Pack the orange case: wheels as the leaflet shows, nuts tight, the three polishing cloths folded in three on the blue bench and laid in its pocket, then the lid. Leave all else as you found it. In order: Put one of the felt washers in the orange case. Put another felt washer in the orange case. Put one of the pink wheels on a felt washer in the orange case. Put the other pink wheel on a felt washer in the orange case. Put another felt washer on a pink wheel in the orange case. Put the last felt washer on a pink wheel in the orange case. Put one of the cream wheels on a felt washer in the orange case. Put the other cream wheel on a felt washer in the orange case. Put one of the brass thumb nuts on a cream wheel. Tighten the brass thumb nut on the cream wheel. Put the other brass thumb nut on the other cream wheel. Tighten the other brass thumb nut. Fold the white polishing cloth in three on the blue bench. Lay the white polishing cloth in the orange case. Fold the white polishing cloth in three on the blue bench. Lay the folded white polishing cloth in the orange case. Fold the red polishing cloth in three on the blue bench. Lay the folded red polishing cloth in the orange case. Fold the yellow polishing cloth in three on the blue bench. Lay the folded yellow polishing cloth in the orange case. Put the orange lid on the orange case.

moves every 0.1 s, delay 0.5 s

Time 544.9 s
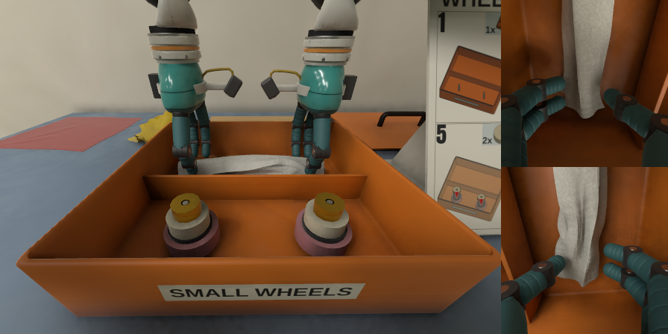C532 R524542320500600502499498600040t500471646i512528646m488528647e589469284 L477541320500600502502502400040t500529645i512472647m488472647e412474282 E500532

R500499500
hold
hold
hold
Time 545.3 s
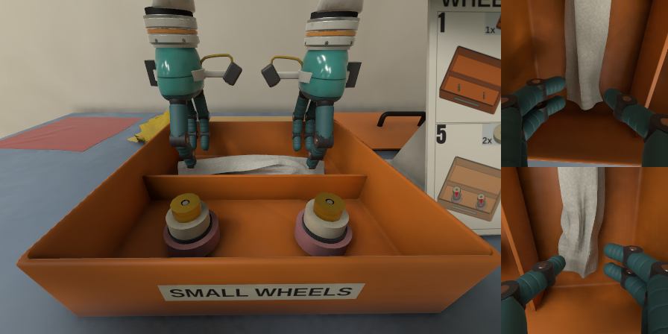C532 R524539320500600502499498600040t500471646i512528646m488528647e589467284 L477538320500600502502502400040t500529645i512472647m488472647e412473282 E500532

R499500500t500509500i500492500m500491500 Lt500492500i500509500m500508500
R498500500t500512500i500488500m500488500 L501500501t500488500i500512500m500512500
R498500500t500511500i500488500m500488500 L502500501t500488500i500512500m500512500
R498500501t500504499i500497499m500497499 L502500501t500496499i500503499m500503499
R498501501t500503500i500498500m500497500 L502501501t500497500i500503500m500503500
R498502500t500503499i500498499m500497499 L502502501t500497499i500503499m500503499
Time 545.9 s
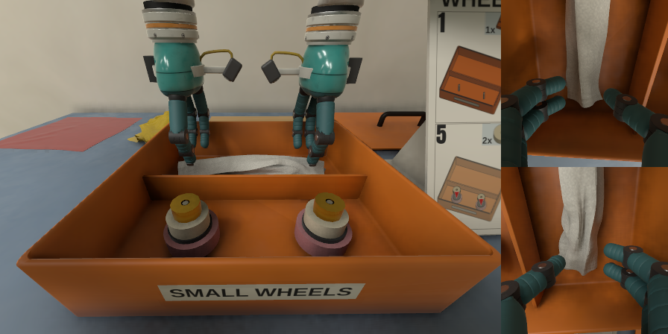C532 R524538320500600502499498600039t500471646i512528646m488528647e589467284 L477537320500600502502502400039t500529645i512472647m488472647e412472282 E500532

R499503500t500508497i500494498m500493498 L501503501t500492497i500507498m500507498
R500503500t500501500i500499500m500499500 L500504500t500499500i500501500m500501500
R500504500t500504499i500498500m500497500 L500505500t500496499i500503499m500503499
R500505500t500496502i500501502m500502502 L500505500t500502501i500499501m500499501
